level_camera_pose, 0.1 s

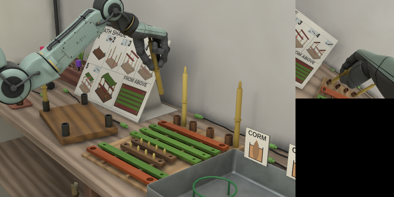R 19 343 1333, 20 97 14, 78 -25 57, 7, tips 19 43 148, 31 68 150, 8 69 150, -13 51 68. Base. Camera 585, 0 33 94, 100 1 0
R505586583520597514578475557007t500500500i500500500m500500500r500500500 B500500500

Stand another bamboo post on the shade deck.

R493587591524595521571468563000t501510497i499495498m500495498r500499500
